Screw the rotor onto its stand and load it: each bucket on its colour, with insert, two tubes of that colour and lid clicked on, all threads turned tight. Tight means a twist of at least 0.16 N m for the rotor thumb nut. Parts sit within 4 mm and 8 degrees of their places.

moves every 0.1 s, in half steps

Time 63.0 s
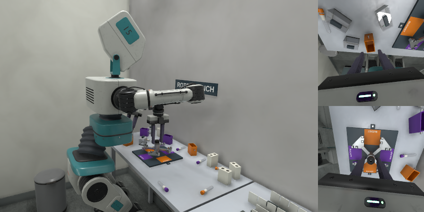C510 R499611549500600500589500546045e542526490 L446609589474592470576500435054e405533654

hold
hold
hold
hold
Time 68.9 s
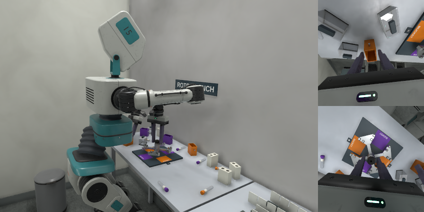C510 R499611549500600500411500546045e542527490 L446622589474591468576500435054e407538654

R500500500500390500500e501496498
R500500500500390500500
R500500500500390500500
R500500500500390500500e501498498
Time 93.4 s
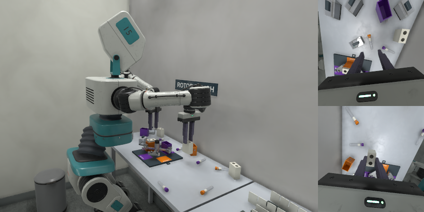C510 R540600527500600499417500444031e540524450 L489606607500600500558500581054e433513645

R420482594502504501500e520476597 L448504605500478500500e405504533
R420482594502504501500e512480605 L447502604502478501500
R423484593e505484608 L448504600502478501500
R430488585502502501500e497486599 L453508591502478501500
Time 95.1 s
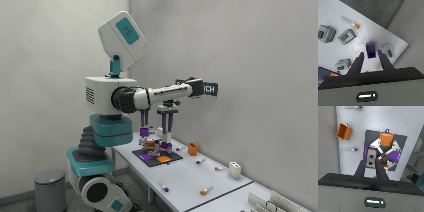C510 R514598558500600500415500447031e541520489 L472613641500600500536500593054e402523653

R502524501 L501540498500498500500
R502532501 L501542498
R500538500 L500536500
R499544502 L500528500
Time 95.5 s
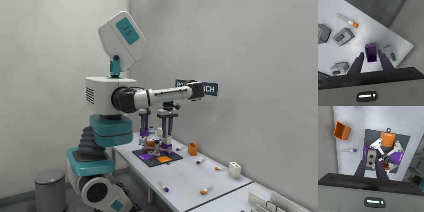C510 R514605558500600500415500447031e542523490 L473621640500600500535500594054e404526654

R500542500 L500516500
R500534500 L500508500
R500524500
R500516500
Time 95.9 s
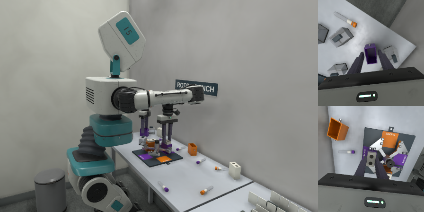C510 R514613559500600500415500447031e542527491 L473624640500600500535500594054e405527654

R500508500
hold
R500504500
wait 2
R501506498500500500540 L500500500500500500479
R501506498500500500540
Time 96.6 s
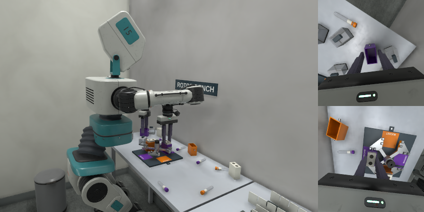C510 R514614559500600500415500447031e542528491 L472624640500600500535500594053e405527654

R501506498500500500540
R501506498500500500540
R500504500500500500533
hold
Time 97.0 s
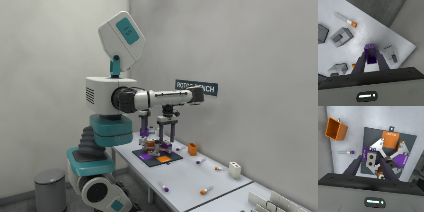C510 R514615559500600500415500447071e542528491 L472624640500600500535500594038e405527654

L500500500500500500493
L500500500500500500504
R500498500 L500498500
R500494500 L500496500
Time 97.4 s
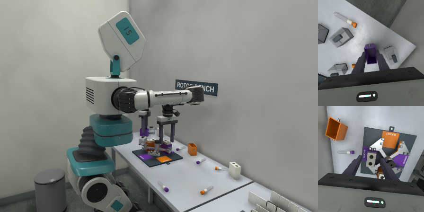C510 R514614559500600500415500447072e542528491 L472624640500600500535500594037e405527654

R503484499 L500484500
R506472496500498500500 L501470498
R518464485500492500500 L503456486500504500500
R536462471500484500500 L504446467500506500500
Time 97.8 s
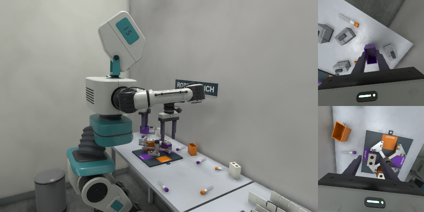C510 R517608556500600500418500443072e542525488 L473616638500600500537500593037e403525654

R555470454500478500500 L507446441500510500500e512472496
R573484442500472500500 L510456414500516500500e530466494
R585498433498466499500 L512466393500520500500
R588502430498464499500e498502420 L513474383499522502500
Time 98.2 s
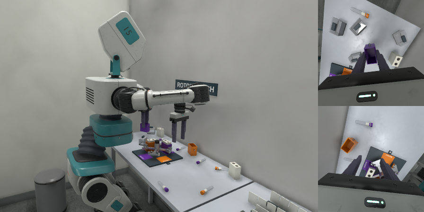C510 R534605543500600500433500426072e543524472 L475607618500600500548500588037e409518652

R588502430500464500500e493502421 L515476380499522502500
R590502431500462500500e490506428 L515478380498522499500
R590502431498462499500e489508438 L513478379498522499500
R588502430498464499500e488508446 L513478379498522499500
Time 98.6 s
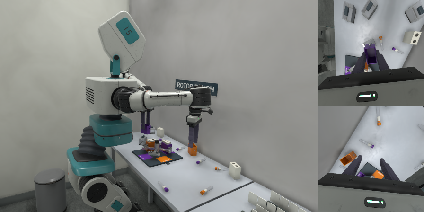C510 R553605527500600500456500410072e541526456 L478602591500600501562500578037e429512646

R588502430498464499500e486508450 L515478380498522499500
R588502430501462498500e487506459 L515478380498522499500
R590500431501462498500 L515476380498522499500
R590500431498464499500 L515476380498522499500
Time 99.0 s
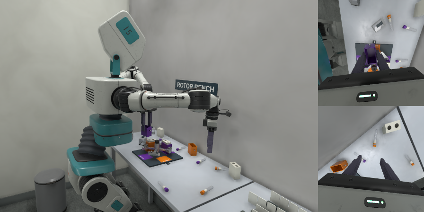C510 R573605512500600501483501401072e539527446 L481597564500600501575499566037e450507632

R588502430498464499500 L513484383497522501500
R587502432501462498500 L512492392498520499500
R582504434501464498500 L510510410498516499500
R573508442499468497500 L507534436498512499500
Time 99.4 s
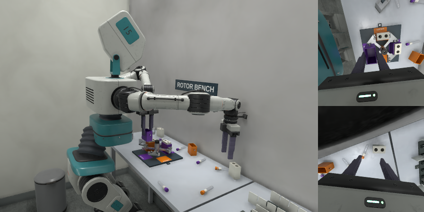C510 R592606496499600501510501400072e538529444 L483598542500600500583500555037e466507613

R556512457499476497500 L505548463
R537512475499484497500 L503546486498502499500
R520512486498492499500 L501534498500502500500
R508508495 L500518500
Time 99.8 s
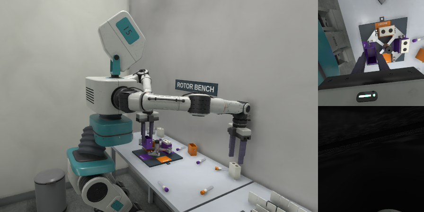C510 R599609491499600500520501402072e539531447 L483607539500600500585500553037e470512608

R502504501 L502506501
hold
hold
hold
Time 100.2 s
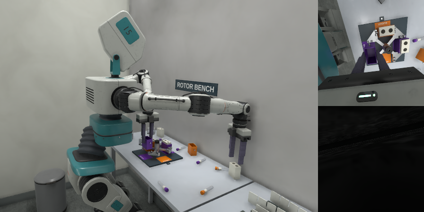C510 R599609491500600500520500402072e539532447 L484607539500600500585500553037e471512608

R500504500 L500502500
R500508500 L500506500
R500520500501498498500 L499516502
R501530503 L499526502
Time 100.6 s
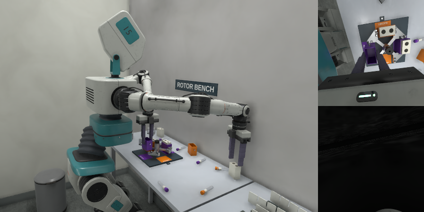C510 R599611491500600500520500402072e539532447 L484609539500600500585500553037e471513608

R500530500 L500538500e507512492
R500524500 L500544500500498500500
R500516500 L500540500
R501508503 L500532500
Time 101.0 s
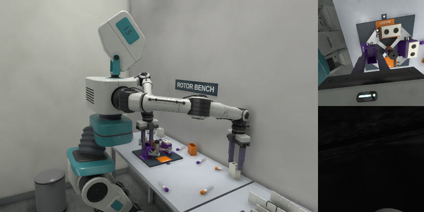C510 R599617491500600500521500402072e539535447 L484619539500600500584500554037e473517606

L500522500
L500514500
L500508500
hold
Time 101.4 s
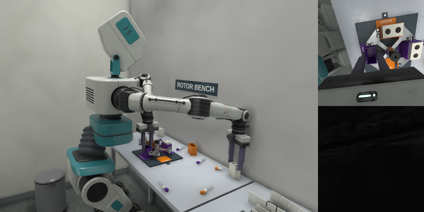C510 R599617492501600501521500402072e539535448 L484621539500600500584500554037e474519605

L499504502
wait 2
R500500500498500499479 L499506502501500498516
hold
R500500500500500500500
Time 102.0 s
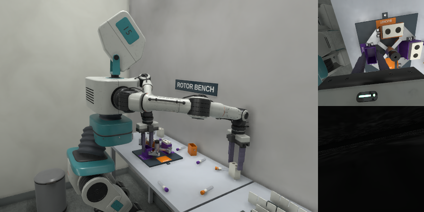C510 R599617491501600500521500402072e539535448 L484621539500600500584500554037e474519605

hold
L500502500
hold
R500498500 L500496500
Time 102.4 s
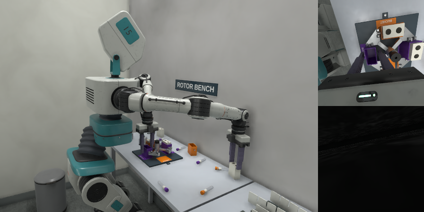C510 R599617491501600500521500402056e539535448 L484622539500600500584500554053e474520605

R500496500500500500494 L500494500
R497486501500502500500 L500482500
R495474502500504500500 L500464500
R482466508500512500500e493478489 L501442503
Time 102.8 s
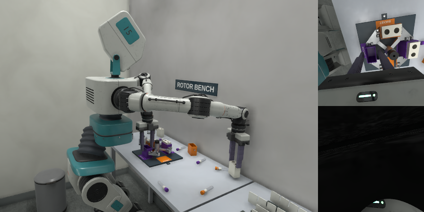C510 R599614492501600500519500402055e539534447 L484618539500600500584500554053e473517606

R460460517500528500500 L502426507500496500500
R435464527500544500500 L504428523501488498500
R415474534501558503500 L511446545502478494500
R402480540501570503500 L519474569502466490500
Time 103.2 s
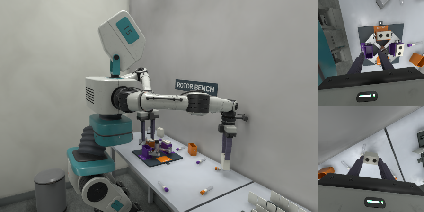C510 R585607497501600500488500401055e536529440 L485603545503600501579497562053e467508613

R394484544501574503500 L526498591500456487500
R389486546501576503500 L528514602501450485500
R389488546501576503500e497488497 L529520607500446483500
R390488544501576503500e502486507 L530520609498446482500
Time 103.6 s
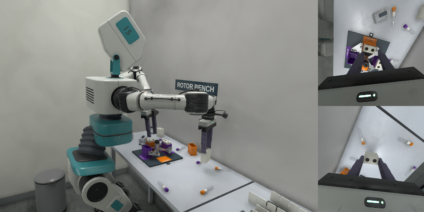C510 R561604507501600500435501424055e534527437 L491605566513599504550490586053e455507627

R389486546499576502500e507488515 L530520609498446482500e441506555
R389486546499576502500e511488528 L530520609496448482500e441510551
R392486545501576503500e515484535 L532520610494448481500
R391486547501576503500 L531522607492448480500
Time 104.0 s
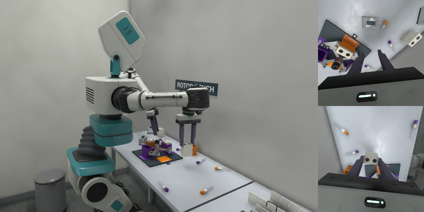C510 R537601517501600499404501472055e537524443 L498609591525597508510490599053e441510640

R391488547501576503500 L529522605492448480500
R392488545500576500500 L526526597492454482500
R390486544500578500500e517470585 L519532580493464485500
R390486544501578503500e509464595 L513534556496474488500
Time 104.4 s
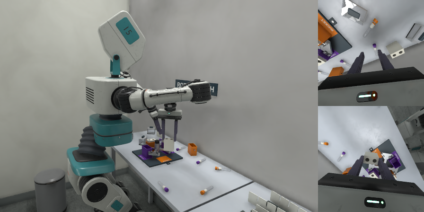C510 R513598527501600499404501529055e541519459 L504615612534593511474498597053e430518648

R392486545501576503500e503466608 L510532531498486493500
R399490543501572503500 L506524513499494497500
R409496539501566503500 L501512503
R429502531501552503500 L500504500
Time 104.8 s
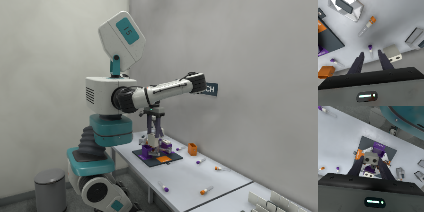C510 R490596536500600499433501574055e540512483 L505621616536592512467500594053e429522649

R452506521499534502500
R475508510500518500500
R492506505
R499504502502502501500
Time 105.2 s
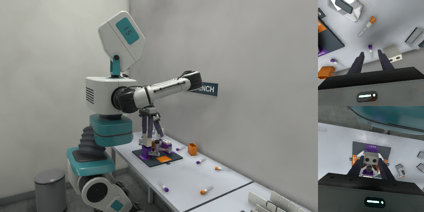C510 R484597539500600499446501584055e539512492 L505621616536592513467500595053e429522649

hold
hold
hold
R500502500 L500500500500500500472
R500504500
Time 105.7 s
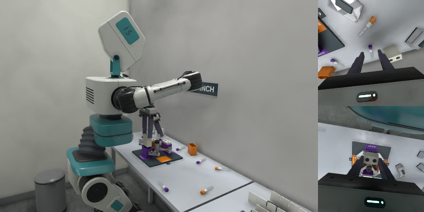C510 R484598539500600500447500585055e539512491 L505621616536592513467500595053e429522649

R500508500 L500504500
R500514500 L500512500
R502524501 L500524500e495532507
R501530503 L500536500e500542504
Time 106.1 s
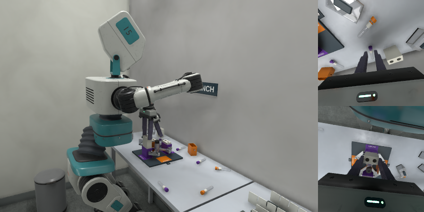C510 R484601539500600500446500584055e539514492 L505623616536592513468500595025e429526649

R499538502 L500538500e509528499
R500544500 L503530499e506514500
R501542498 L500520500
R500536500 L500510500
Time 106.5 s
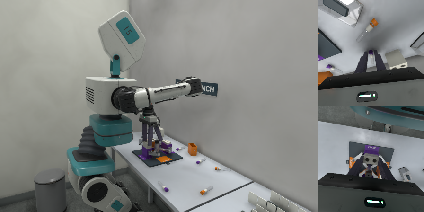C510 R484610539500600500446500584055e540519495 L505630616536592513468500595025e430530649

R500524500
R500514500 L500500500
R500508500
R500504500
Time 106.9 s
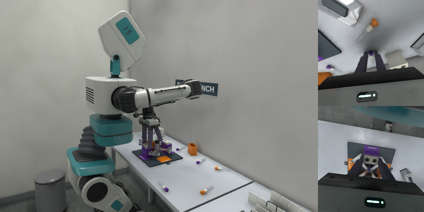C510 R484614539500600500446500584055e540522496 L505630616536592513468500595025e431530649

hold
hold
R500506500500500500517 L500500500500500500487
hold
hold
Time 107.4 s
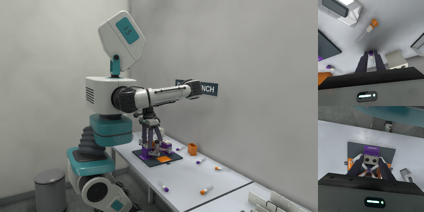C510 R484614539499600500446500584068e540522496 L505630616536592513468500595016e431531649

hold
hold
L500500500500500500496
R500496500
R500494500 L500496500
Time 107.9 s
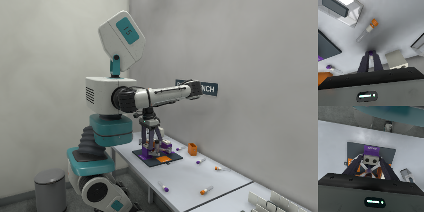C510 R484614539499600500446500584072e540522496 L505630616536592513468500595015e431530649

R500482500 L500488500498500499500
R501464498 L501476498496498499500
R508450496 L503466486490492498500
R519440494499504497500 L507456470477484498500
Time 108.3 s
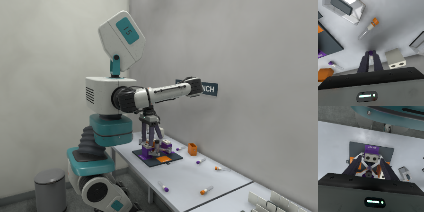C510 R485607539500600500447500584072e540518493 L505626615537592510465504594015e428529650

R541450487498510493500e498458461 L508454456465476498500
R565474479498514489500 L511454440451468499500e476494508
R587496473497518484500 L514454428442462502500e481500506
R602514467498522482500 L515454425437458504500e483508505
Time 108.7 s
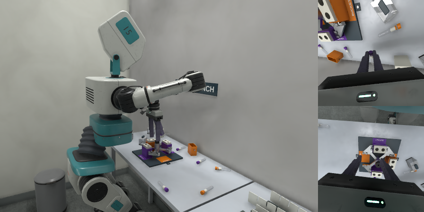C510 R498600535508600499456505590072e540512482 L508615602537592486444534576015e424527651

R609522466499524480500 L516456423437458509500
R611524464499524478500 L514454422437462515500
R612522467502524477500 L514452422435464521500
R612522467502524477500 L513452424435464525500
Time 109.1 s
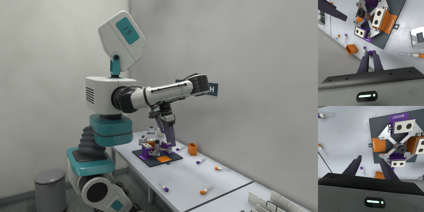C510 R523605527522597496474510596072e541515467 L511605585537581455421553532015e423531652

R611524464502524477500 L511452423436468529500
R611524464504522478500e495514456 L511450423437470532500
R611522466504522478500e495512462 L513450426439474537500
R611520466504522478500e497516469 L512450428440478540500
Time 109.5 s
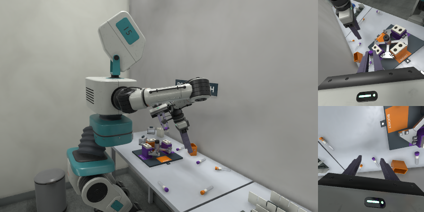C510 R547610519536593493493510599072e540518457 L514594568532562429407535489015e426538651

R611522466506522477500e497534467 L510460433447482538500
R610522468508522477500e497542463 L508478445456488533500
R604522468508520479500 L506496462468492524500
R591524472507516481500 L503512480482496515500
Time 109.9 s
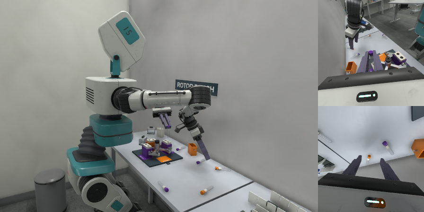C510 R571615512549587491511505599072e540525450 L516588556527543414404504472015e431546648

R570522479506512483500 L501516492493498506500
R545522487504508489500 L499512497
R524516494502504494500 L498506499500500500500
R509508499
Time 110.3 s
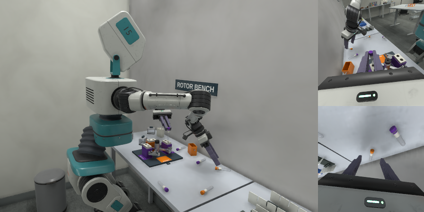C510 R583620508555583489518500598072e540529449 L516591555527541413404500471015e432549647

R502504501
hold
hold
hold
R498500499500500500460 L500502500
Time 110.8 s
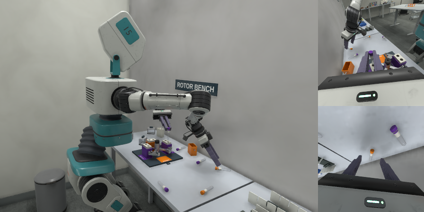C510 R583620508556582490518500598072e540529449 L516591555527541413404500471015e432549647

R500502500500500500460 L500506500
R500504500500500500460 L500510500
R499510502 L501516498
R499522502500500500464 L501522498
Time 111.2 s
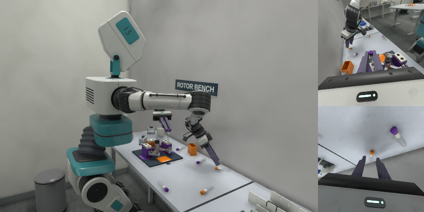C510 R583622508556582490518500598033e540530450 L516594555526541413404500471015e432550647

R502534501e505510515 L502528501
R502536501 L502534501
R499530502 L500540500
R500520500 L500540500
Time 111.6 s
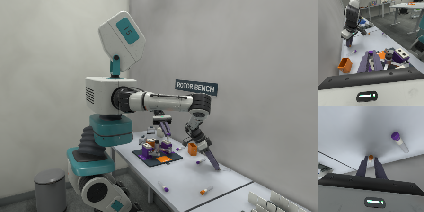C510 R583629508556582489518500598026e541533452 L516602555526541412404500471015e432554646

R500508500 L500536500
R500502500 L500526500
L500516500
L500508500
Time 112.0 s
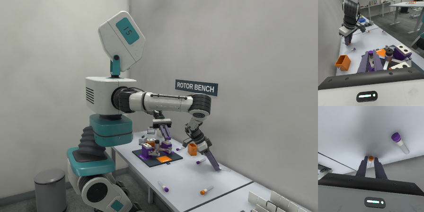C510 R583630509556582490518500598026e541533453 L516607555527541413404500471015e433558644

L500504500
hold
L500504500500500500500
hold
hold
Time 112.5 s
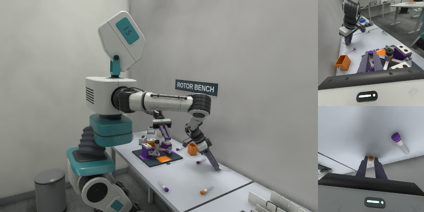C510 R583630509556582490518500598026e541533453 L516607555527540412404500471015e433558644

R500500500500500500487 L500504500500500500510
hold
hold
hold
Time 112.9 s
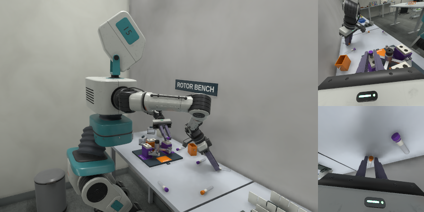C510 R583630508556582490518500598018e541533453 L516607555527540412404500471025e432558644

hold
hold
hold
R500500500500500500496
L500498500
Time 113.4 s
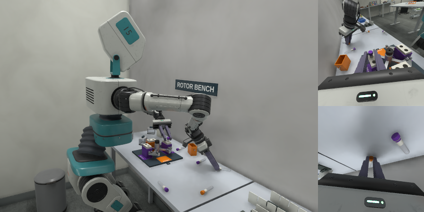C510 R583630509556582490518500598016e541533453 L516607555527540412404500471025e433558644

R500496500 L500494500
R497488501 L499486502503500499500
R495478502 L496472505504502495500
R485466507497500508500 L491466514509506486500
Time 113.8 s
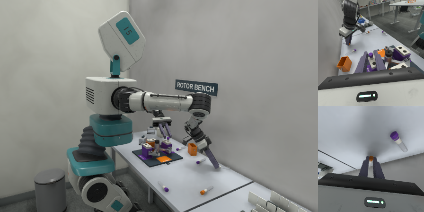C510 R582626509555583489518501598016e541532452 L515603556527541413404504472025e432556645

R468458518494498517500 L484470526517510472500
R444456530490496526500e504466523 L475482538527516457500
R421458541489494534500e506462541 L469500550537522446500
R407458551488492543500e507468550 L464512557544528439500
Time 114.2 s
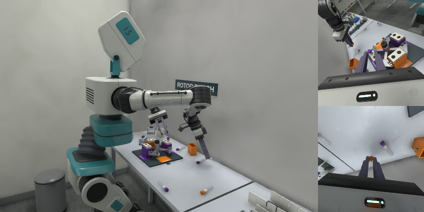C510 R568617516536592485513511599016e541525456 L510600565532551420410542491025e423551650

R401458553487492546500 L461516558546534438500
R399458554488492549500 L461518560548536439500
R396458555491492548500 L461518560549538442500
R396456555493490548500 L461518560551540444500
